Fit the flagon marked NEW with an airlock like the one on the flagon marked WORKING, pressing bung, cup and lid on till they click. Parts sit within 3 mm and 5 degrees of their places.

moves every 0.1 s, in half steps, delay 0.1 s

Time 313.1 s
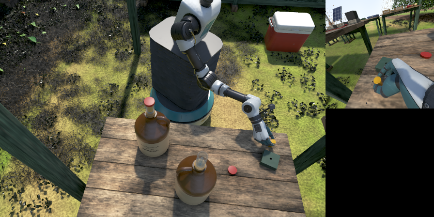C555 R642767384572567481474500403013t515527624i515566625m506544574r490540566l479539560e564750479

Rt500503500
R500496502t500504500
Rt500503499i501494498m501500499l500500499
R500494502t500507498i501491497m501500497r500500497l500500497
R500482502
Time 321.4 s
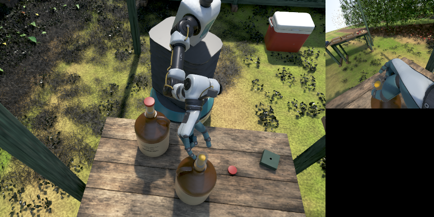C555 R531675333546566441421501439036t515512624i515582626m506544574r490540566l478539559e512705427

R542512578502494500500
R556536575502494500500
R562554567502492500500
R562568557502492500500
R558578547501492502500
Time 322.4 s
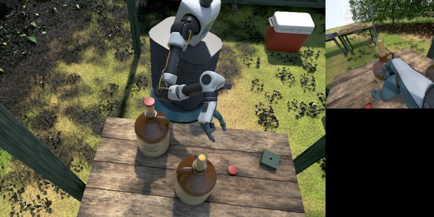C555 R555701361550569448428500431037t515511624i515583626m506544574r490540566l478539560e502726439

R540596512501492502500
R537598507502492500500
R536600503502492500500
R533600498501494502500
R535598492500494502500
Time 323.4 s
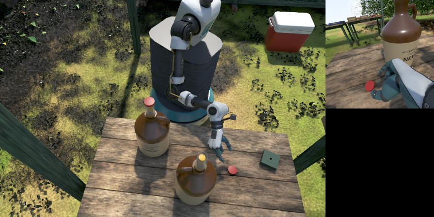C555 R575755361555571456438500422037t515511624i515583626m506544574r490540566l478539560e518752461

R519540482
R513520489
R505506495
hold
hold
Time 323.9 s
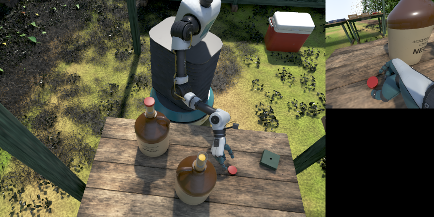C555 R580767356555572458439500421037t515511624i515583626m506544574r490540566l478539560e524753462

hold
hold
hold
R498496501
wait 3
R506506491500498502500
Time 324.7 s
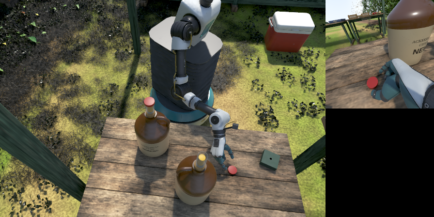C555 R579767356555572457439500421037t515511624i515583626m506544574r490540566l478539560e524753461

R513520481
R518530478
R519532480
R516526485
R512518493
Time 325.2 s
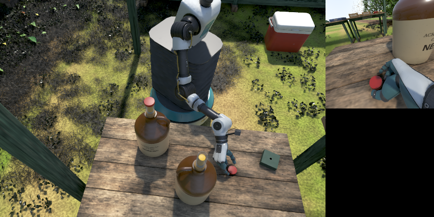C555 R583774351555572458440500420037t515511624i515583626m506544574r490540566l478539560e530752460

R506508499
hold
hold
R500496500t500508500i500495500
Rt500512500i500489500
R500494500t500511500i500488500
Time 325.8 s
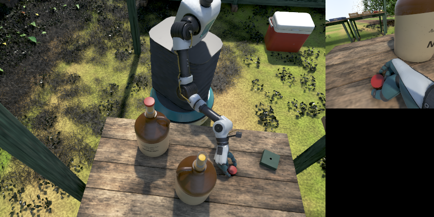C555 R585776350555572458440500420032t515515624i515580626m506544574r490540566l478539560e532751460

R498492501t500504499i500496499r500500499
R498482501t501507499i501494499m500499498r500500497l501500498
R500468502t501512498i501490498m500500497
R497446503500502500500t501511498m500500497r500500497l501501497
R493430504500504500500t501512498i501488498m500500497r500500497
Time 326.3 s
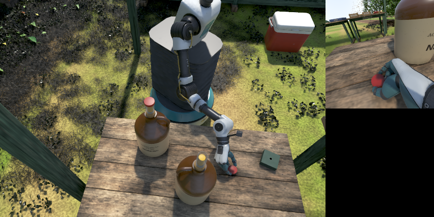C555 R584772350555572458439500420024t515520624i515575625m506544572r490540564l479539558e532751459

R484412504500506500500m500500497r500500497l501500498
R478400505500508500500m500500497r500500497l500500498
R470394505500508500500t500512498m500500497l500500498
R465390508500510500500m500500497r500501497l500500498
R459390506500510500500
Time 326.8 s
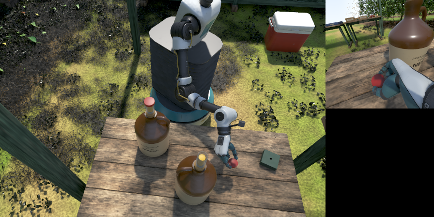C555 R579749350552572454434500425024t515520624i515575625m506544567r490540560l479540554e529747454

R457394508500512500500m500500497r500501498l500501498
R453394507500512500500
R451398508500512500500
R445398507500512500500t501512498m500501499r500501499l500501499
R441402506500512500500
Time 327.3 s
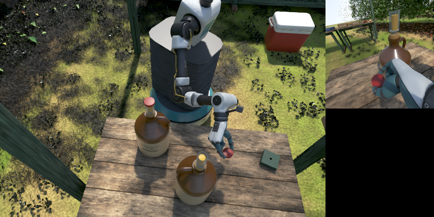C555 R566722352547572449427500432024t515520624i515575625m506544564r490541557l478541552e524739445

R439404506500512500500
R437404505500514500500r500501499
R433408504500514500500
R429412503500512502500
R424416500500510502500
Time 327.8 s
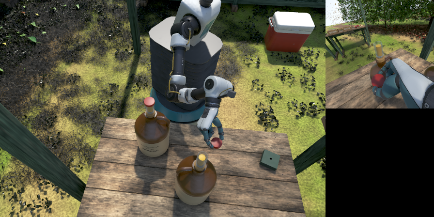C555 R549698352541572444419500441024t515520624i515575625m506545563r490543556l478542551e516726435

R422418497500510500500
R421424493500510500500
R425434488500508500500
R437446478500506500500
R454458470500506500500
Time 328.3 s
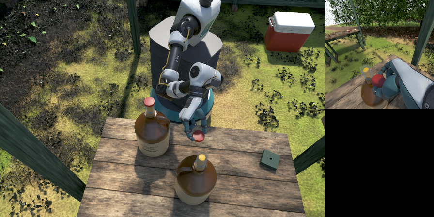C555 R529679349536572441415500448024t515520624i515575625m506545563r490543556l478542551e503710430

R480470466
R499480469
R506488483498502501500
hold
hold
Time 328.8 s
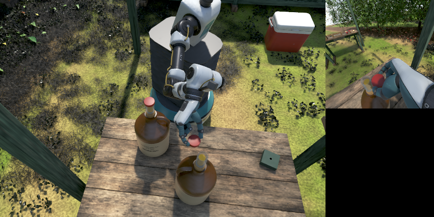C555 R525674342535572440414500450024t515520624i515575625m506545563r490543556l478542551e513705427

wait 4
R501496504
hold
hold
hold
R506498493
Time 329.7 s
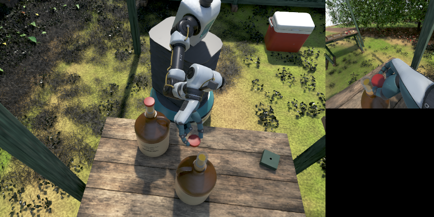C555 R525674342534572440413499450024t515520624i515575625m506545563r490543556l478542551e513706427

R513498481502500499500
R520500468
R523500465
R521502464502500500500
R518502467
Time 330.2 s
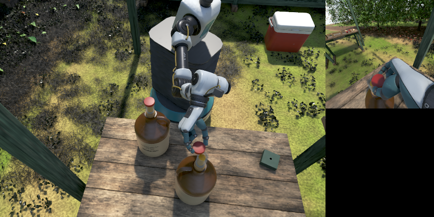C555 R530675334535573441413501450024t515520624i515575625m506545563r490543556l478542551e522703426

R516502477
R512504486
R503506495
R500506500
R499508504
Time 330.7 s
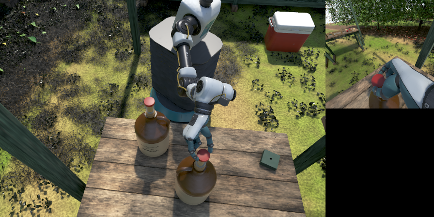C555 R533677329535573441413501450024t515520624i515575625m506545563r490543556l478542551e529701425

R501508504
R499508504
R499506504
R499504504
hold
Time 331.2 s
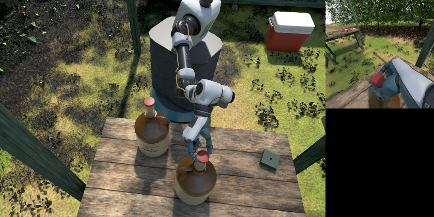C555 R533680329535573441413501450024t515520624i515575625m506545563r490543556l478542551e527703426

hold
Rt501509499i501491499
Rt500503500i500497500
R500492502t500499500i500501500
R501484502t500497500i500503500
R506480508t500495500i500505500
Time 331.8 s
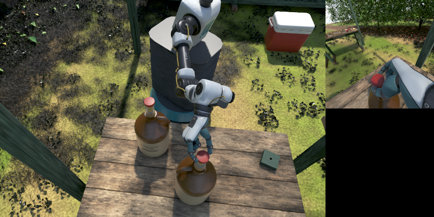C555 R533680329535573441413501450027t516519625i515576626m506545563r490543556l478542551e527703426

R511478513t499491500i500508500m500499505r500500503l501498502
R520482517500500500500t499494500i500504500m500498507r500499504l500499503
R530486520m500498507r500498507l501498506
R528494519m500500506r500499504
R523498516r499501503l500500503
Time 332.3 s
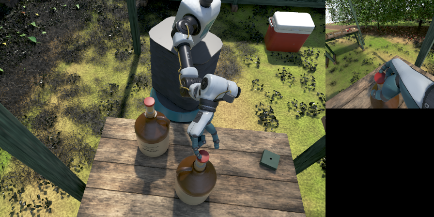C555 R537677332535573442413501450036t515511625i515583626m506543570r490541560l478540555e532702426

R512504511m500501503r500500502l500500502
R504508507r500500502l500500502
R499514504
R502524500r500499501
R502534499i498500500r500499501
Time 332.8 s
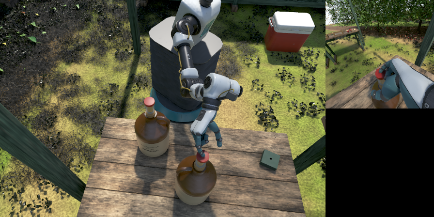C555 R540678334534573440413500450037t515511625i517583626m506544574r490541565l478539559e533704426

R505542497
R505546495i495498500
R506552493i493498500
R506556491
R507558489i491497500
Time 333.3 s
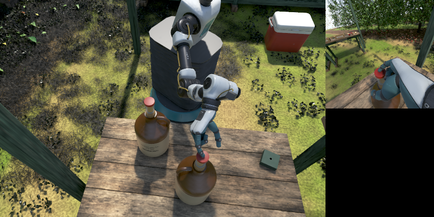C555 R539680335533570437413496451038t515511625i522584626m506544574r490540566l478539559e530708427

Ri489496500
R499504494502500499500t500498500i490498500
R498502493502500499500i489497500
R498506493i491498499
Ri491500499
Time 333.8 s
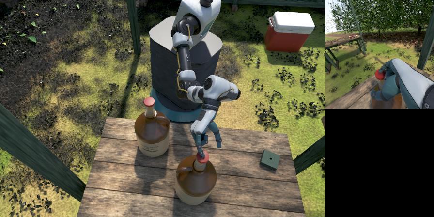C555 R539679334531568434413492451038t515510625i516581626m506544574r490540566l478539559e529710428

hold
R501512502i492502499
R500510502i493503499
R500510502
R502508500i495503499
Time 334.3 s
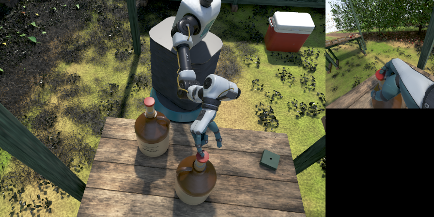C555 R539678334532569435414493450039t515509625i513582626m506544574r490540566l478539559e529709427

Ri495504499
R500506500
R500504500i496504499
R500502500
R502500500i497504499
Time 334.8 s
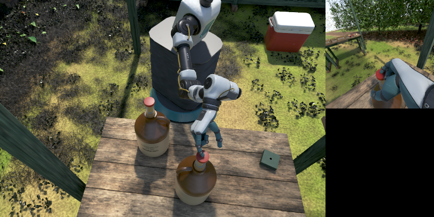C555 R540678334532569436413494450039t515509625i513583625m506544574r490540566l478539559e530708427

Rt500498500i497507499
R498498500507500498500t500494500i498511499
R496496499511500497500t500495500i498511499
R496494499512500495500i499509499
R498490501512500495500i500505500
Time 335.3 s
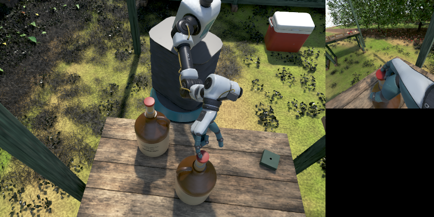C555 R540678333534572439413499450049t515504625i512592624m506544574r490540566l478539559e532705427

R492478506i501503500
R484462515i502499501
R477442519i503495501
R472430520i502495501
R472430520
